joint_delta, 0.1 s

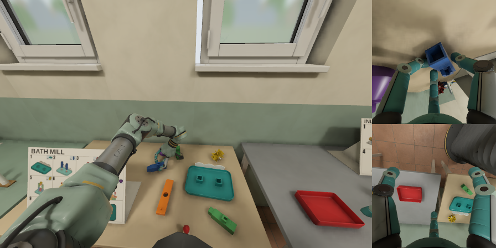R joints 103 61 -69 126 -122 145 104, 347 -290 305, 0 0 -100, 0 100 0, 142, tips 0 -82 147, 71 41 147, -71 41 147. L joints 92 33 -132 59 -113 106 -146, 507 440 21, -39 41 -83, -71 -70 -1, 37, tips 0 46 146, 15 -8 147, -14 -9 147. Torso joints 328. Base. Head 28 30. Camera 105 42 608, 77 41 -50, 47 -88 0

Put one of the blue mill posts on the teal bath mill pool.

L499499500499500500500491t500495500i496502500m504503500 B500500500 E500500
